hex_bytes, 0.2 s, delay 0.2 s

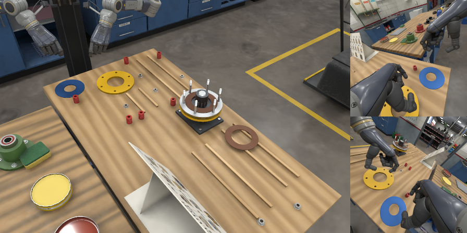R -497 709 1109, 13 98 13, 77 -2 -63, 29, tips 15 16 114, 16 76 111, 6 44 74, -10 40 65, -21 39 59. L -354 733 1165, -35 94 1, 6 1 100, 27, tips 16 -19 107, 15 -79 114, 6 -44 74, -10 -40 66, -22 -39 59. Base. Camera 896, 3 70 72, 100 -4 0

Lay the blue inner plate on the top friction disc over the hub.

7CF7DE80B82174E66DCA78057DD8097FF8117DC80080180B8007FD8087FF80280983279988D76680997AAEE80080080080080080080080080080080080080A80E7FD800800800
